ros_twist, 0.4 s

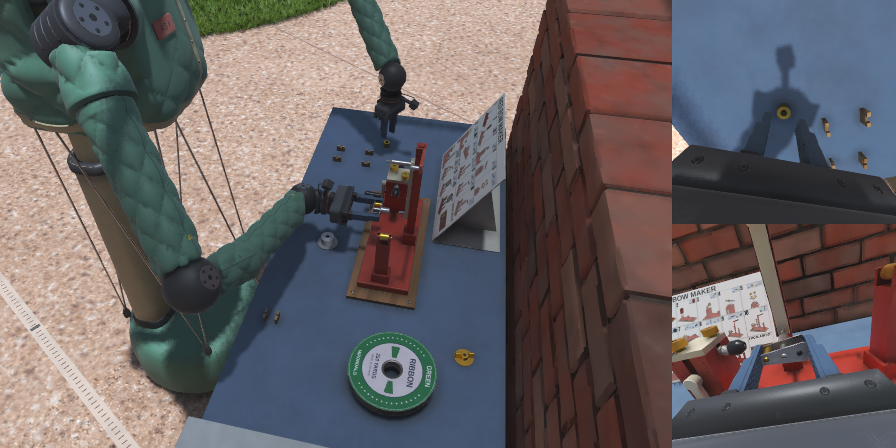R 677 -49 133, 100 0 1, 0 -100 0, 55. L 641 424 61, 0 0 -100, -50 -86 0, 34. Base. Camera 800 -1126 1131, -15 70 -70, 98 22 0

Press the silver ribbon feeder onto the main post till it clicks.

right_twist: {linear: {x: 0.048, y: 0.004, z: 0.002}, angular: {x: -0.01, y: 0.02, z: -0.02}}
right_gripper: {position: 0.045}
left_twist: {linear: {x: 0.000, y: 0.000, z: 0.000}, angular: {x: 0.00, y: 0.00, z: 0.00}}
left_gripper: {position: 0.034}
cmd_vel: {linear: {x: 0.000, y: 0.000}, angular: {z: 0.000}}
